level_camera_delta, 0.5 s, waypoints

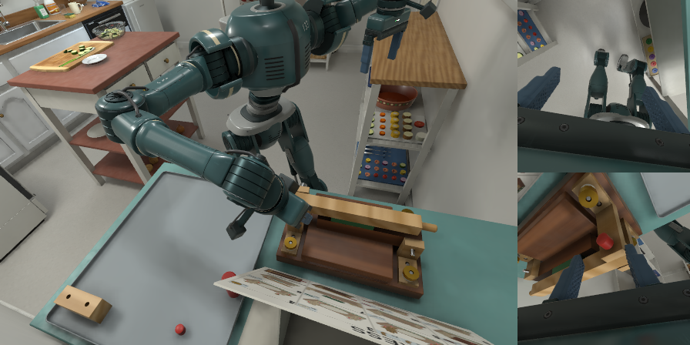R 31 452 332, 35 86 37, -73 0 68, 56. L 306 327 735, 0 100 0, -81 0 -59, 110. Base. Camera 613, -7 70 71, 100 10 0

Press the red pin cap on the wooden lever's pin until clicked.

R504495512491536514513 L500500500 B500500500
